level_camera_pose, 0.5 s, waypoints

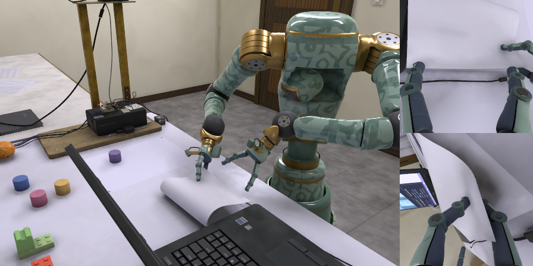R -5 467 746, -25 51 -82, 33 85 42, 0, tips 0 -1 97, 0 7 99. L 88 431 704, -70 68 -23, -52 -26 82, 83, tips 0 50 96, 0 -49 97. Camera 500, 0 41 91, 100 0 0
R499617437475551418533585542000t500500500i500500500 L522608426430568477448474582083t500500500i500500500

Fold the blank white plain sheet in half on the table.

Rt500504498i500492497 L515617422430568478448474582083i500501500
